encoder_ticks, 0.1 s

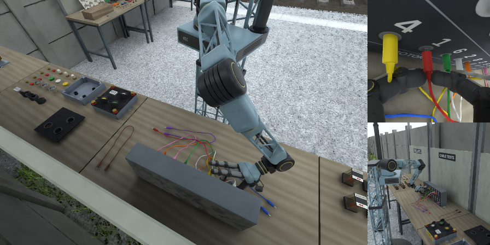R joints -40 95 41 85 67 -100 18, 488 487 56, 78 -41 -47, 9 -67 74, 4, tips 0 -15 158, 30 125 157, 0 12 160, -30 124 157. Torso joints 819. Camera 781 546 855, -43 -46 -78, -70 71 -3
1595,3126,2512,3018,2806,911,2249,4,0,-15,158,30,125,157,0,12,160,-30,124,157,819

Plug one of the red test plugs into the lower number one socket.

1596,3126,2512,3018,2806,911,2248,0,0,-9,154,30,122,160,0,1,154,-30,121,160,819
